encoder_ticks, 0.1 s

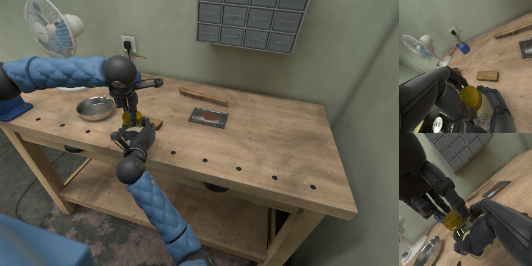R joints 39 11 -49 118 -15 -62 122, 573 44 89, 51 83 -22, 85 -52 0, 59, tips 18 10 124, 27 84 125, 6 86 124, -16 88 121. L joints 111 7 -86 86 -114 115 -70, 570 37 145, 0 3 -100, -76 -64 -2, 52, tips 18 -9 124, 26 -79 125, 6 -77 125, -14 -42 57. Torso joints 269. Camera 91 -314 544, 74 18 -64, 28 -96 5
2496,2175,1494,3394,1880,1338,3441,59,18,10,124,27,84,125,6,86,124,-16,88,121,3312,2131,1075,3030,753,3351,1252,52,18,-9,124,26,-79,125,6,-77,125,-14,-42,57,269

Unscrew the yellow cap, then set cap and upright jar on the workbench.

2497,2172,1494,3394,1880,1335,3438,44,22,45,116,26,67,123,6,76,123,-16,82,121,3405,2031,924,2855,958,3366,1482,39,19,-9,124,26,-80,125,6,-76,125,-13,-43,56,269
